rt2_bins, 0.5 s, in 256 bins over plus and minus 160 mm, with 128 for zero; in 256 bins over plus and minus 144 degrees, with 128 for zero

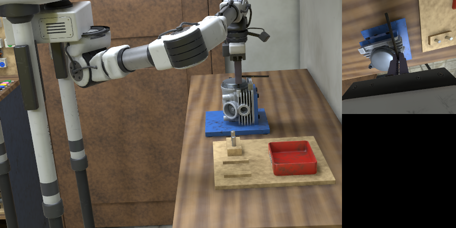R 662 138 170, 0 0 -100, -1 -100 0, 4. Base. Camera 628 -1573 657, -10 94 -32, 99 8 -8

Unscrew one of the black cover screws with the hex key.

0 128 129 129 128 128 184 255 128 128 128
